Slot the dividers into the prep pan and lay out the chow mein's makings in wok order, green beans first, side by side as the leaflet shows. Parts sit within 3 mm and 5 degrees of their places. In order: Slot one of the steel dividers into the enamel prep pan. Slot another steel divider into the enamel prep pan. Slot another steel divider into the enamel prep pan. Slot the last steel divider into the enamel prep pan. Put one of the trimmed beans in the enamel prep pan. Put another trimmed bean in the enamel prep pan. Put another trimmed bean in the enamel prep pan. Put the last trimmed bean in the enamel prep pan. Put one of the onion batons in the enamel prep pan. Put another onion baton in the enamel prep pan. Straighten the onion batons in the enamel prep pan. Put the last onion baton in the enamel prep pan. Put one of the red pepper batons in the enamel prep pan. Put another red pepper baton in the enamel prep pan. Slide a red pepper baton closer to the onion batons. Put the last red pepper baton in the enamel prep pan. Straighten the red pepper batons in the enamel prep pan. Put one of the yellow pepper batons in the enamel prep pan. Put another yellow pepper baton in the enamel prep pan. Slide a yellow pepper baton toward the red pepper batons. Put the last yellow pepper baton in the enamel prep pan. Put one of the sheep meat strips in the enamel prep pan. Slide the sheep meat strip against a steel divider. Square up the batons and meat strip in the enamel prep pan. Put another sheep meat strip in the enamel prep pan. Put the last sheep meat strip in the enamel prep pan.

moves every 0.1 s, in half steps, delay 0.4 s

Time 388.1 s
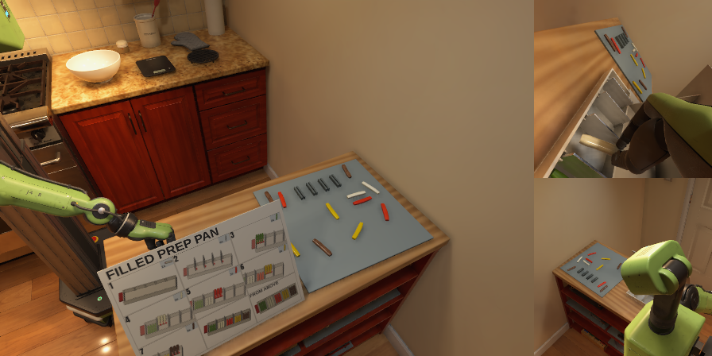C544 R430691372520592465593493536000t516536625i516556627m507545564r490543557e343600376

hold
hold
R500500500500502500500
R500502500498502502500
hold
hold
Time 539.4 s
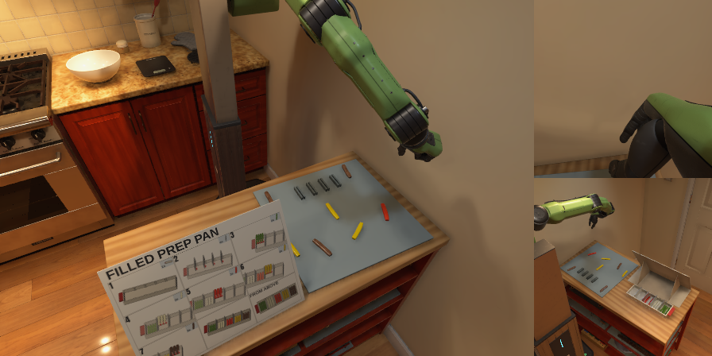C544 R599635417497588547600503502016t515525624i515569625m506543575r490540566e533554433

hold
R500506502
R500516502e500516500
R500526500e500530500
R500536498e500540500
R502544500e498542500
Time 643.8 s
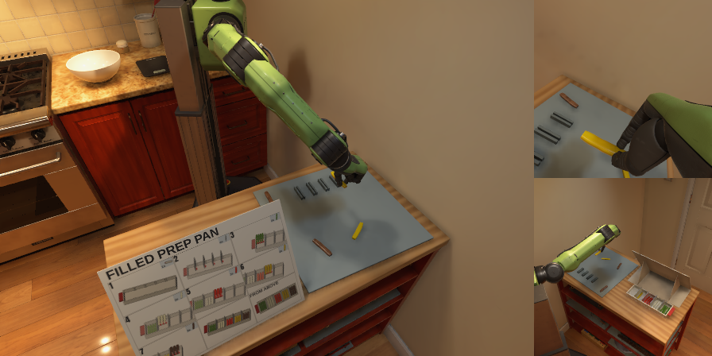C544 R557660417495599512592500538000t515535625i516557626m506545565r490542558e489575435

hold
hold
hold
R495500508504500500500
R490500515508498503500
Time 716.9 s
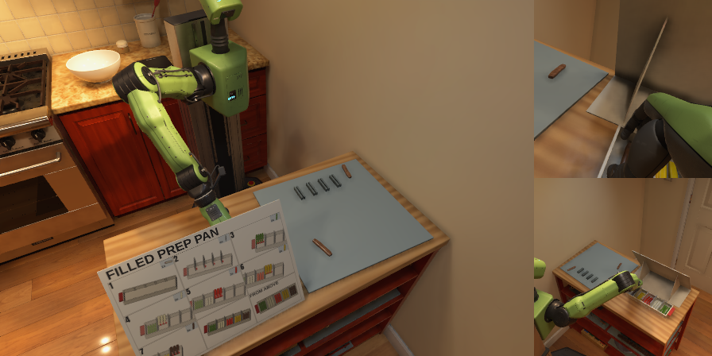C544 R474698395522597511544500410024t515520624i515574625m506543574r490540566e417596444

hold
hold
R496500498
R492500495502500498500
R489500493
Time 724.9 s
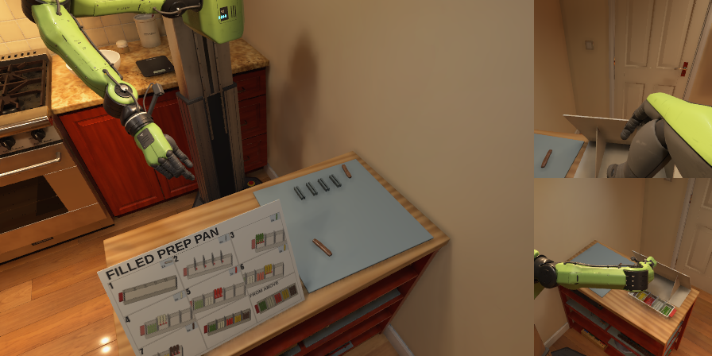C544 R451628392556583498522483404024t515520624i515574625m506543574r490540566e371553456

R460526514487518529500
R448538518493518529500
R439552521499514530500
R433564523505510529500
R429572524509504527500
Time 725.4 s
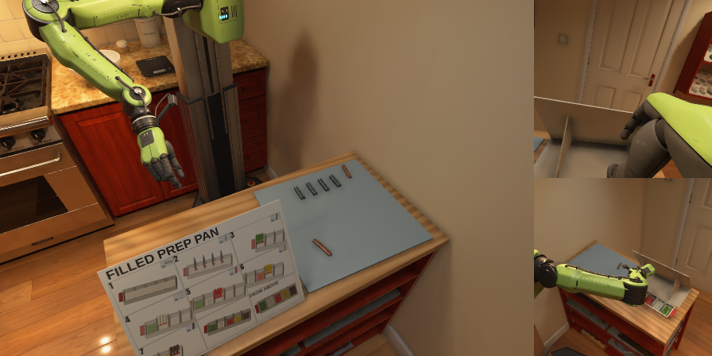C544 R442635393534591475510470405024t515520624i515574625m506543574r490540566e368560458

R430572528511502525500
R430570532510506515500
R432572535509512505500
R433572541510518501500
R437572543508522501500
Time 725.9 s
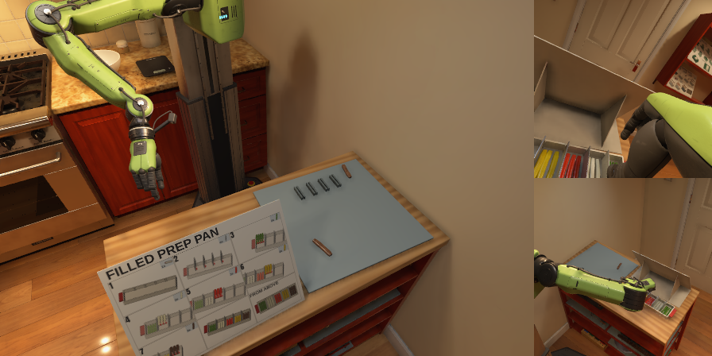C544 R422653400507597477509476403024t515520624i515574625m506543574r490540566e366564460

R447570544508524503500
R455564543508524503500
R466554538508520505500
R474544533507514507500
R483530526506510505500
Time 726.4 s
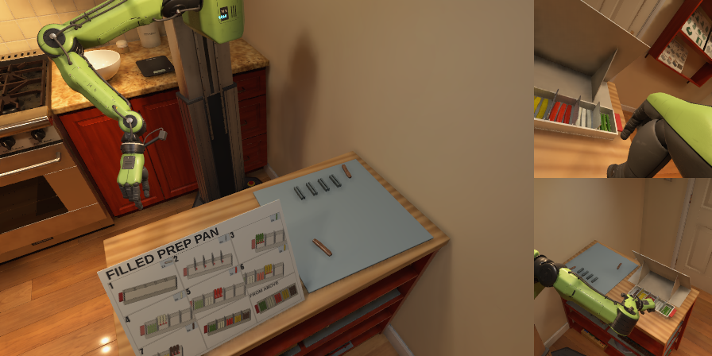C544 R405673411501599485492485401024t515520624i515574625m506543574r490540566e357586478

R488520519504508502500
R495510509502504502500
hold
R500500500
hold
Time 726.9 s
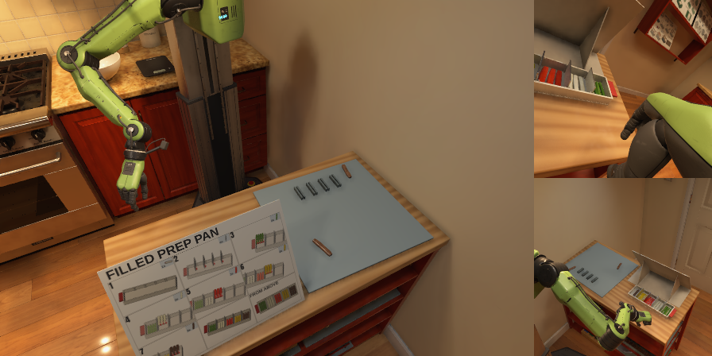C544 R398684419496599491480490403024t515520624i515574625m506543574r490540566e357598489

hold
B500500508
B500500523
B500500540
R504500498 B500500553
B500500562
R504500500 B500500567
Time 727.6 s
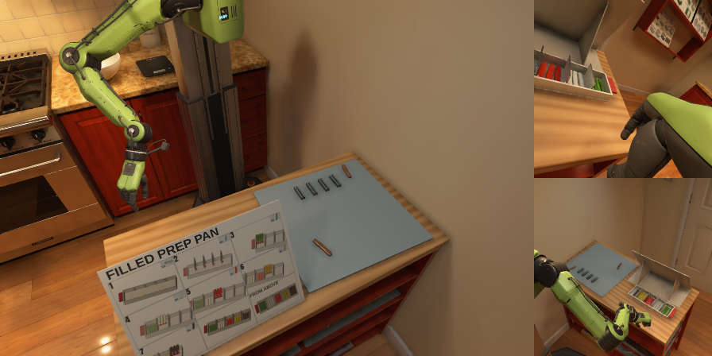C544 R399684419495599491481490402024t515520624i515574625m506543574r490540566e359599487

B500500568
R502498502500498500500 B500500566
B500500559
R498500500500500500500 B500500548
B500500534
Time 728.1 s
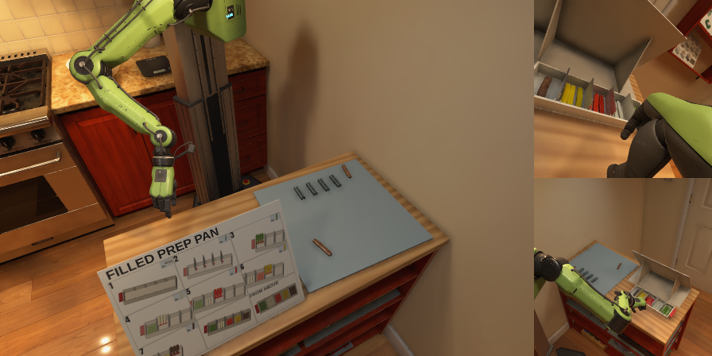C544 R432684411497599490503490401024t515520624i515574625m506543574r490540566e379599468

B500500518
hold
R496500502
hold
R500498500
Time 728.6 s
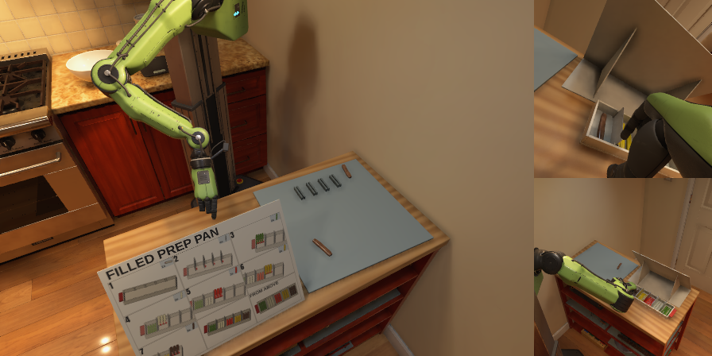C544 R460684410499599490522490403024t515520624i515574625m506543574r490540566e394599458

hold
hold
R500500500
hold
hold
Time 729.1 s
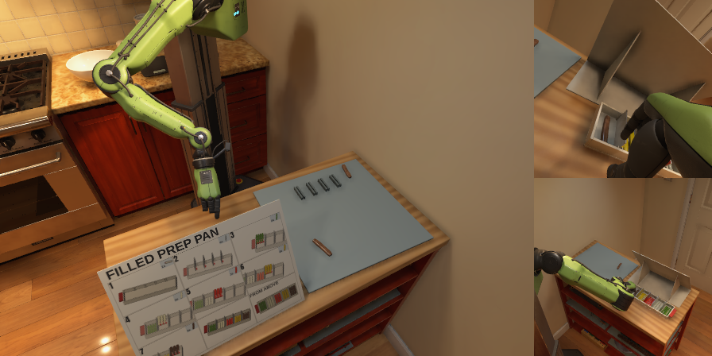C544 R459684410499599490522490403024t515520624i515574625m506543574r490540566e394598457

hold
Rt515506500i500509500m500500505r500500501
Rt540527493i501532496m499511532r500499515
Rt551548477i505552485m497554551r497525547
Rt537562461i508553477m498599529r493577548
Rt502563454i508534480m500598495r493598519
Rt489541469i507515489m501560476r495582484
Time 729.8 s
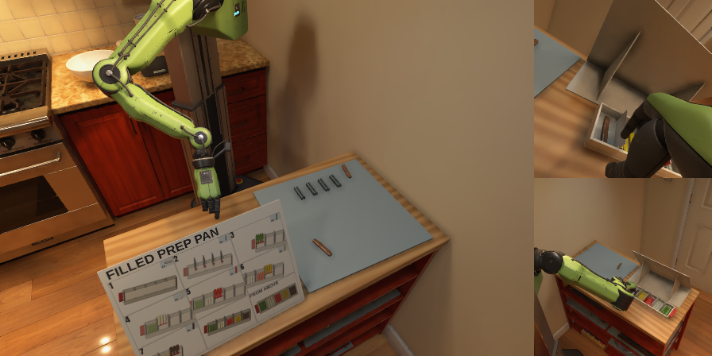C544 R459684410499599490522490403023t532526625i515585625m506543583r490539570e394598457

Rt491517487i504508493m501512492r499530485
Rt496501501i503501500m500491507r500507495
Rt496492511i502492507m500450522r502473516
Rt488486516i502478517m500406498r505422509
Rt478481516i502476517m501406457r507402469
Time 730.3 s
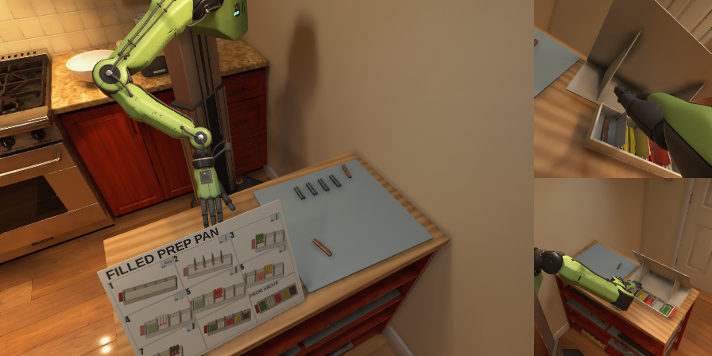C544 R459684410499599490522490403028t561601575i525638602m504650605r482638604e394598457

Rt478485509i501481512m502441442r506428443
Rt484490505i500488506r503475447
Rt494496501
Rt498497500m500500493r500502493
Rt500498500m500501495r500500497
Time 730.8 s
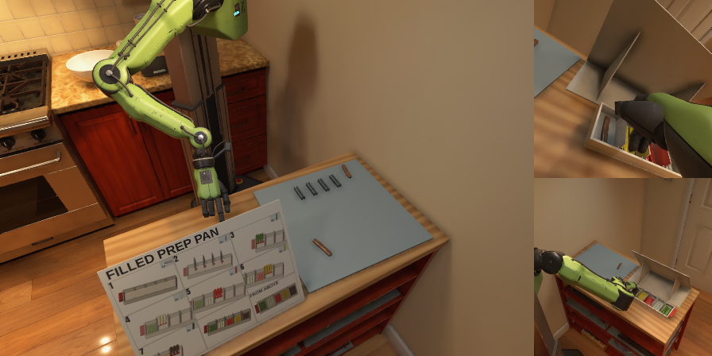C544 R459684410499599490522490403000t543585593i529618618m505545594r489546598e394598457

R500508500500500498500t500499500
R500516498502502498500r500500499
R500526498502502496500
R500534498505502494500
R500542498504504496500
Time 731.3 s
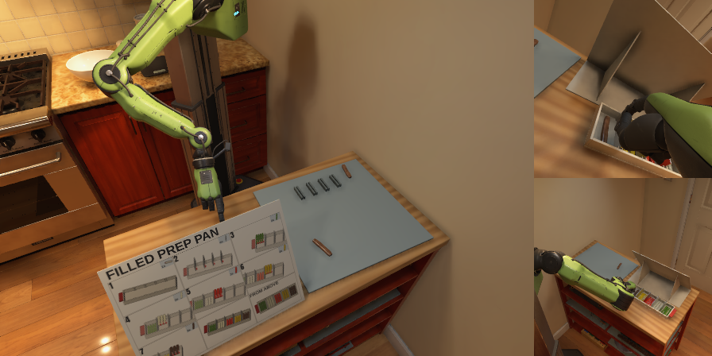C544 R459684410499599490522490403000t533578595i528610621m506540565r490538559e394598457

R500544498504502498500
R502540500
R502532500502500502500
R500522500502500502500
R502514500
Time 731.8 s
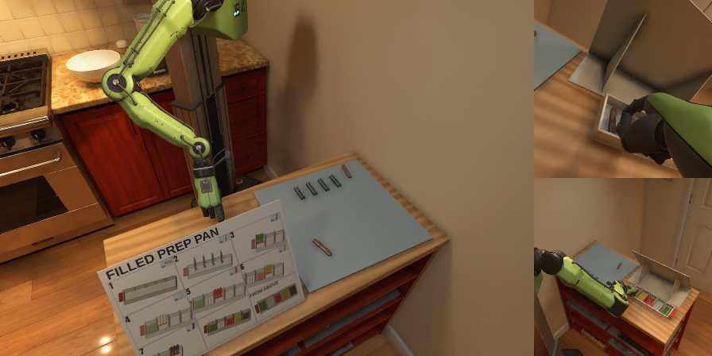C544 R459695410502600494519493402000t533578595i528610621m506540564r490538559e396610465

R502510500
R500508500
R498506500500500500500
R500504500
R500504500
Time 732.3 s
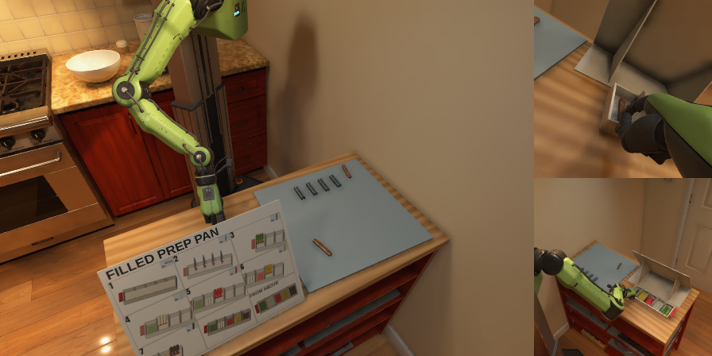C544 R460701410502600495520495402000t533578595i528610621m506540564r490538559e399616469

hold
hold
R496504502500502500500i500499500
R494504499
R492504499500504500500
R490502501
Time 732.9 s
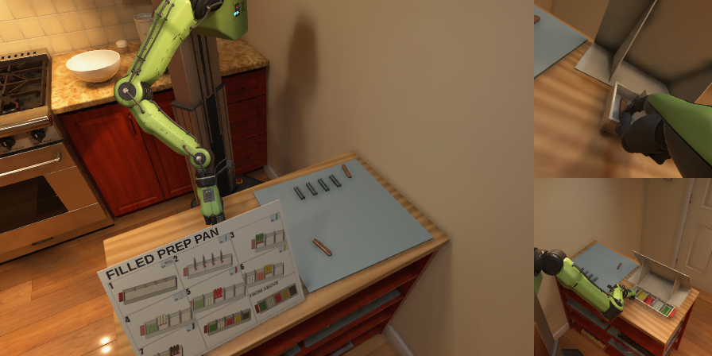C544 R460702410502600495520495402000t533578595i529610621m506540564r490538559e399616469

R490502501500504502500
R492504499500506500500
R494504499500506500500
R494502499
Ri499498501
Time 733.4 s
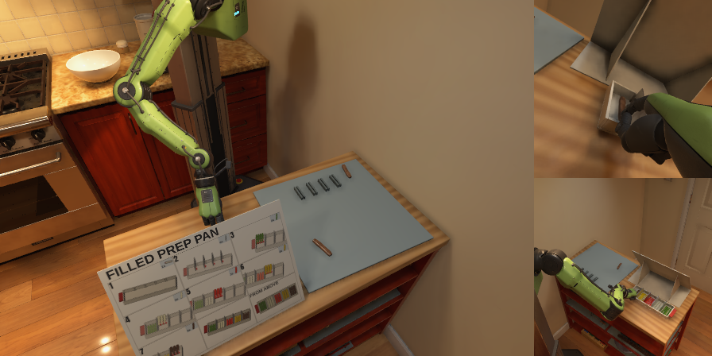C544 R458702409502600495517495402000t533578595i529610621m506540564r490538559e398615468

R498504502500502500500
hold
hold
R500500502
R498498502i499498501
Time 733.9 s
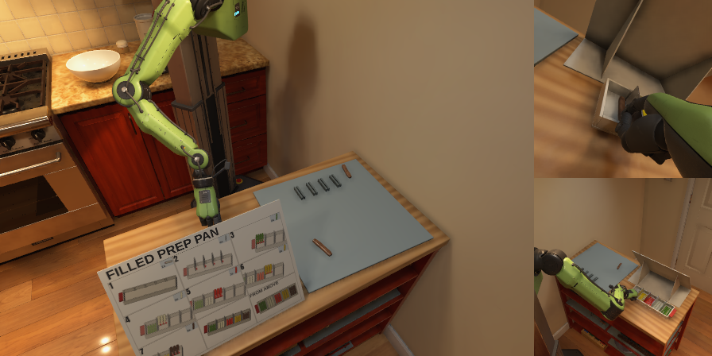C544 R457702408502600495514495401000t533578595i529610621m506540564r490538559e398615468

R498490502
R500482502498500500500
R502470502498500498500i500501500
R498462502498500498500
R486460496498500496500
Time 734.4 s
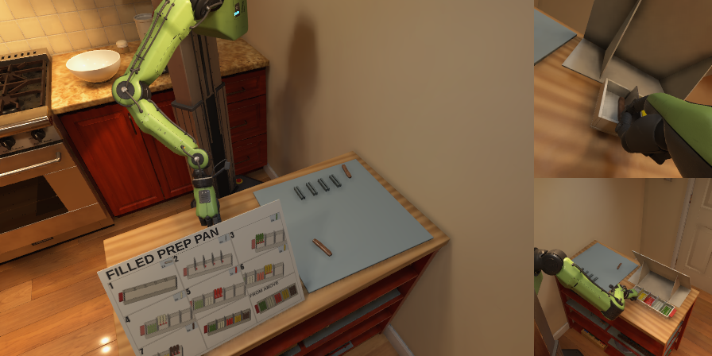C544 R456701408501600495514495401000t533578595i529609622m506540564r490538559e398614468

R473464491498500496500
R463480486500498498500
R460494481502496498500
R462498482504496500500
R467498486
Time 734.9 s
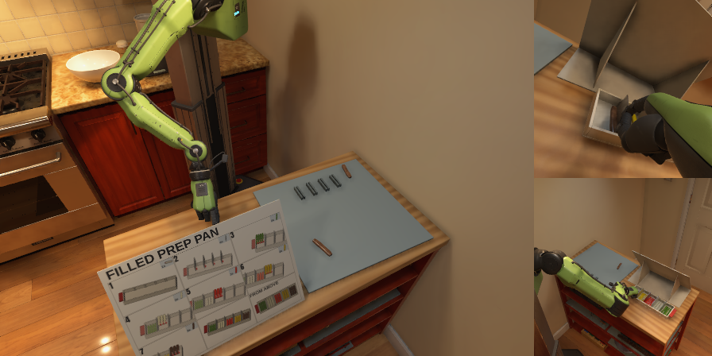C544 R455693408504600493513493401000t533578595i528610622m506540564r490538559e394605462

R475498491502498500500
R483498494502498500500
hold
R498500500
hold
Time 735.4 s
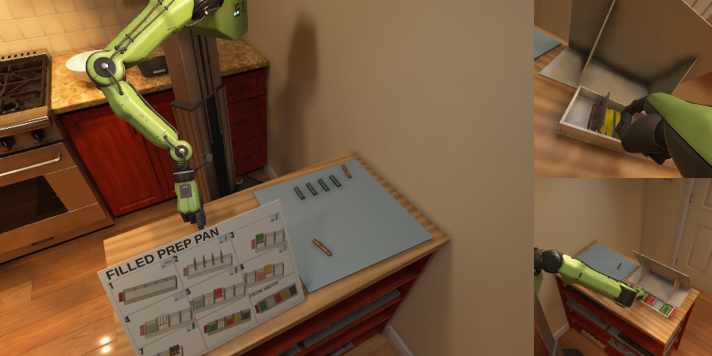C544 R445690403504600495516495401000t533578595i528610622m506540564r490538559e393590454

hold
R498502500500498502500
R496506500500494504500
R494512499499488506500
R492516497499484506500
R492522497499482506500
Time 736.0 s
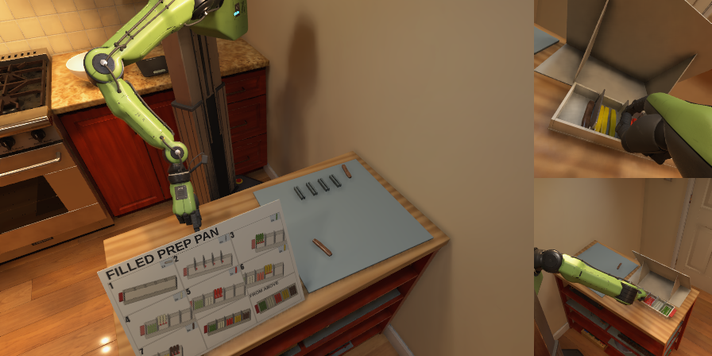C544 R443690402504600496517495402000t533578595i528610622m506540564r490538559e393589453

R490526499497484508500
R494528499498488504500
R496528500
R500524500498498500500
R502516500
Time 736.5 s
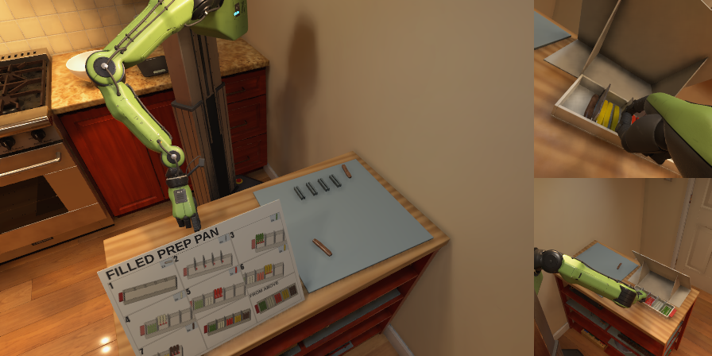C544 R441695402499600496530496405000t533578595i528610622m506540564r490538559e392595457

R502512500
R502508500
R500506500
R500506500i501501499
hold
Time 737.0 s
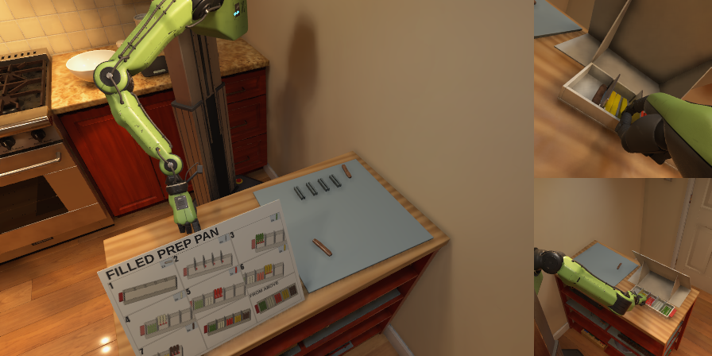C544 R440701402498600494534495406000t533578595i528610622m506540564r490538559e392603462

hold
Ri500498500
Ri500498501
hold
R495502506502502500500i500498501
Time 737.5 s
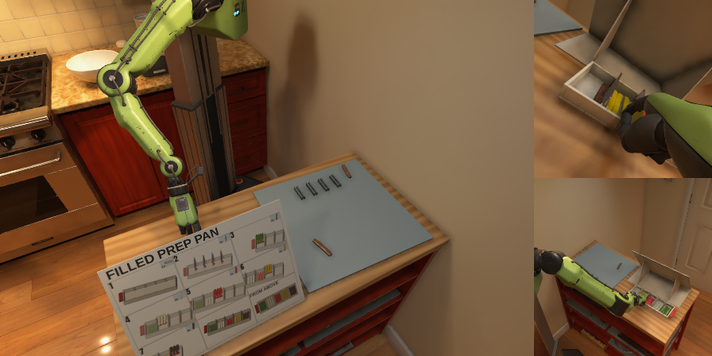C544 R440702401499600494534494406000t533578595i529612620m506540564r490538559e393604463

R495502508502504500500i500497501
R495502508502506500500i500496501
R495500508502506502500i499496502
R495500508502506502500
R495502508i499496502
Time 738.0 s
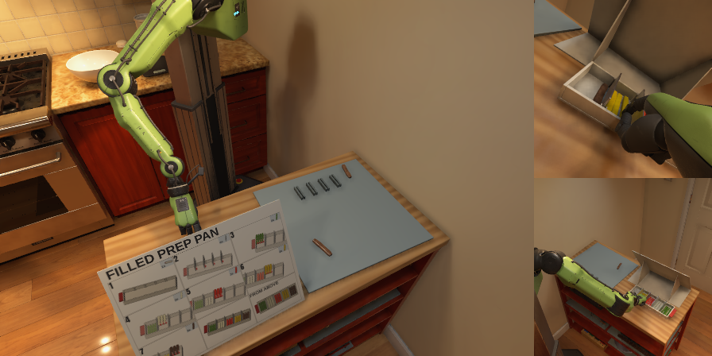C544 R440702401499600494532495406000t533578595i529612620m506540564r490538559e393604463

Ri499496502
hold
R495502506
R495500506
R493496505i499495501
R493490505i499496501
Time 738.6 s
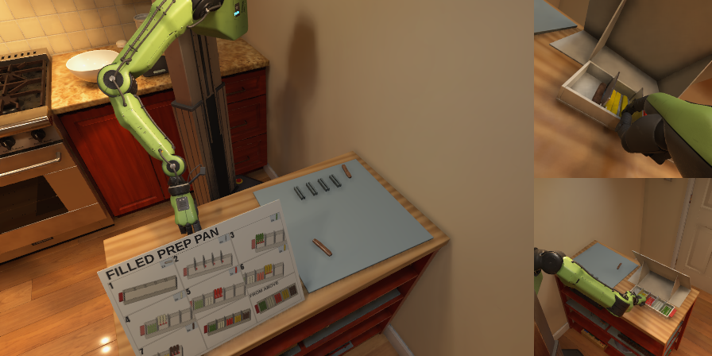C544 R440702402498600494529495404000t533578595i529611621m506540564r490538559e393604463

R505490507502498498500
R525494513503494490500i500501499
R527502511503494488500i500503499
R513508506i501503499
R502508502
R500506500
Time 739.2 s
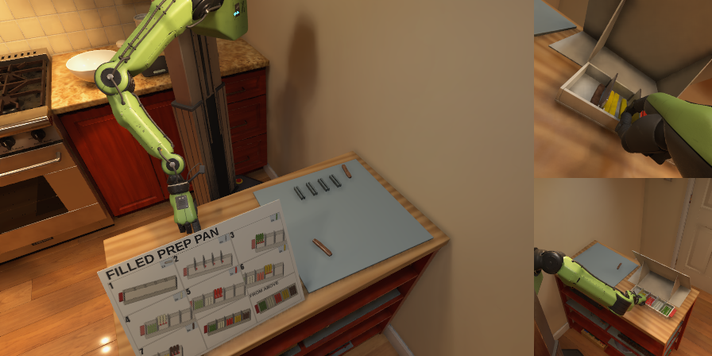C544 R441700403500600495530495405000t533578595i528606623m506540564r490538559e392602462

R502506500
hold
R500504502
R498504502
hold
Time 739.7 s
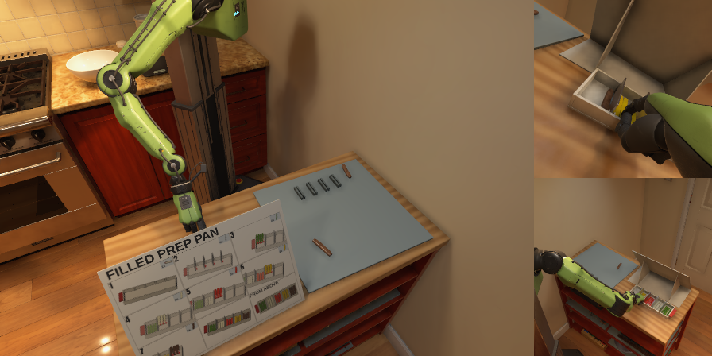C544 R444702404504600496532495405000t533578595i529610621m506540564r490538559e393605463

hold
hold
R494502503i499499500
R492502503
R490502503i499499501
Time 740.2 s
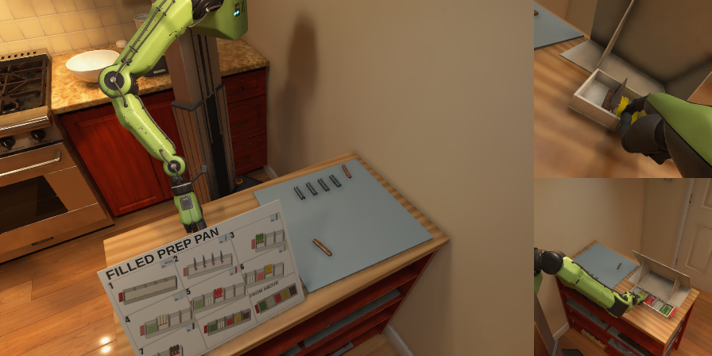C544 R445702403505600495532494405000t533578595i529610621m506540564r490538559e393606464

R490502503
hold
Ri499497501
Ri499498501
Ri499497501
R493500505
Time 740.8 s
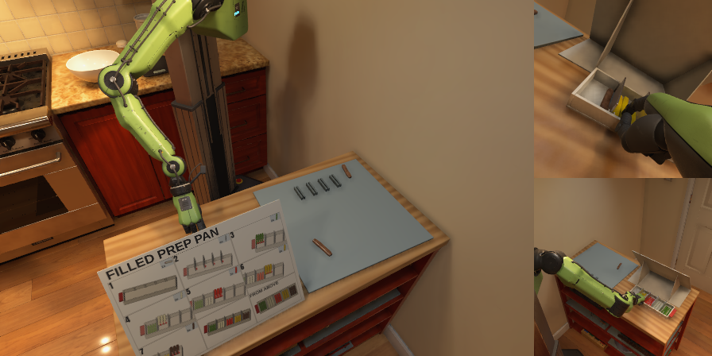C544 R444702403505600496532494405000t533578595i529612621m506540564r490538559e393605463

R493496505
R495492506i499496501
R499488506502498500500
R509490507503492494500i500499500
R517498510503486488500i500502500
R513506508503490490500i501502499
R506510505500496496500
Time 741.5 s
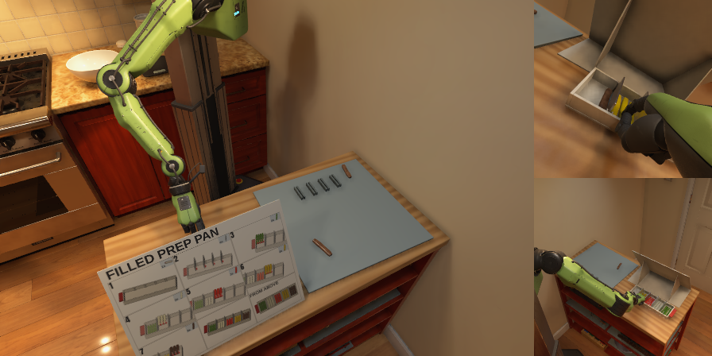C544 R443701403504600496532495405000t533578595i528608622m506540564r490538559e392603462

R502508502
R500506500i500501500
R500506500i500500501
hold
hold
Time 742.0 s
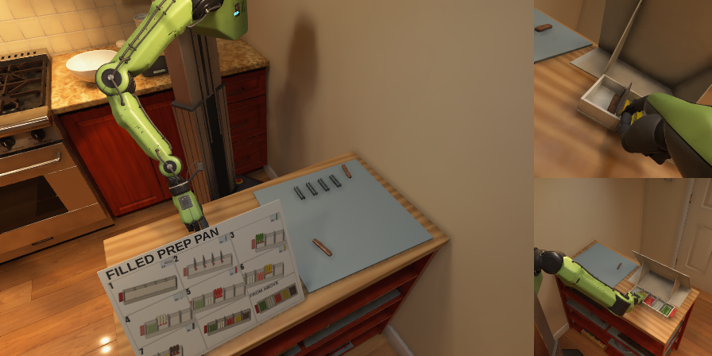C544 R446702405511599499538495408000t533578595i529609621m506540564r490538559e392604463

Ri499500500
Ri499499500
hold
hold
R494502503
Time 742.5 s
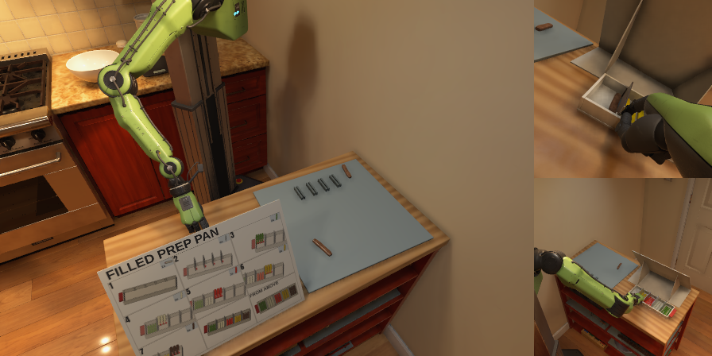C544 R446702405511599498539494408000t533578595i529611622m506540564r490538559e393605464

R491502505i500498501
Ri499497501
R491500505
hold
Ri498496501
hold
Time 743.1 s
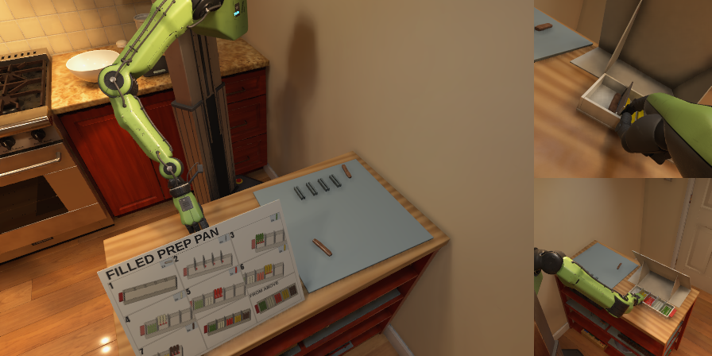C544 R446703405511599498539494408000t533578595i530612621m506540564r490538559e393605464

Ri499496502
R495500506i499495502
R495496506
R494486503502500502500
R494474501504500504500
R496460500503498506500i500501500
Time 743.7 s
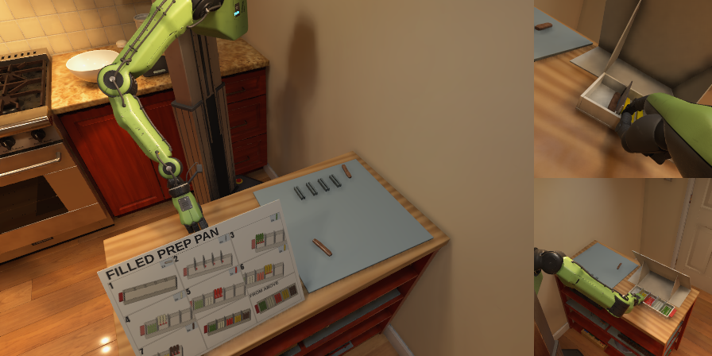C544 R446703405511599498539494408000t533578595i529611621m506540564r490538559e393605464

R496450500503498510500i501503499
R483452494500504516500i501503499
R467462486500510520500
R454478479498512516500i500501500
R447492474499514510500
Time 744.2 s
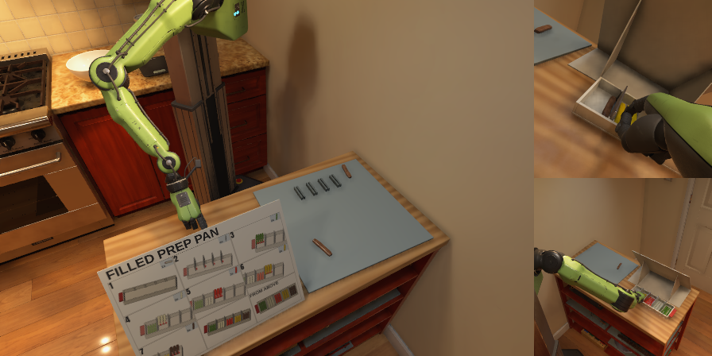C544 R444694404506600500540498408000t533578595i528608622m506540564r490538559e392592456

R450498476497514506500
R460496481497512506500
R471496487498508504500
R483496490498506502500
R491498495
